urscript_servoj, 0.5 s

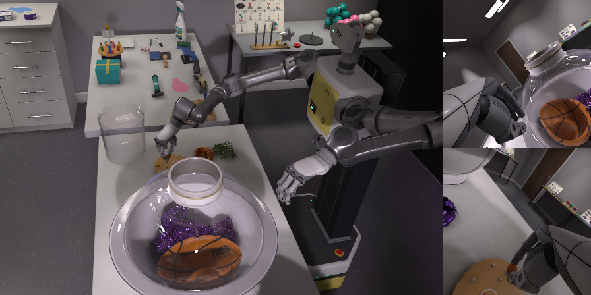R joints 59 31 -55 81 46 -59 29, 785 -67 81, 3 1 -100, 88 48 3, 5, tips 16 35 134, 20 64 136, 7 49 68, -11 47 60. L joints 52 132 -64 135 38 -34 89, 505 553 396, 39 15 -91, -85 -31 -42, 8, tips 17 -38 134, 25 -62 136, 7 -63 135, -12 -64 131. Torso joints 661. Base. Camera 907 1290 1204, -21 -76 -62, -97 23 5
servoj([1.0275, 0.5344, -0.9535, 1.4098, 0.8098, -1.0372, 0.5116]) # right
rq_move(243) # right
set_thumb([0.016, 0.035, 0.134]) # right
set_index([0.020, 0.064, 0.136]) # right
set_middle([0.007, 0.049, 0.068]) # right
set_ring([-0.011, 0.047, 0.060]) # right
servoj([0.9132, 2.3018, -1.1216, 2.3489, 0.6647, -0.5866, 1.5604]) # left
rq_move(236) # left
set_thumb([0.017, -0.038, 0.134]) # left
set_index([0.025, -0.062, 0.136]) # left
set_middle([0.007, -0.063, 0.135]) # left
set_ring([-0.012, -0.064, 0.131]) # left
set_torso([0.661])
set_base([0.000, 0.000, 0.0000])

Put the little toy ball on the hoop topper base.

servoj([0.9949, 0.5119, -0.9642, 1.3737, 0.7764, -0.9846, 0.5035]) # right
rq_move(255) # right
set_thumb([0.024, 0.060, 0.124]) # right
set_index([0.021, 0.041, 0.125]) # right
set_middle([0.007, 0.049, 0.067]) # right
servoj([0.9134, 2.3019, -1.1220, 2.3486, 0.6649, -0.5855, 1.5604]) # left
rq_move(235) # left
set_thumb([0.016, -0.038, 0.134]) # left
set_index([0.025, -0.063, 0.136]) # left
set_base([0.000, 0.000, 0.0002])
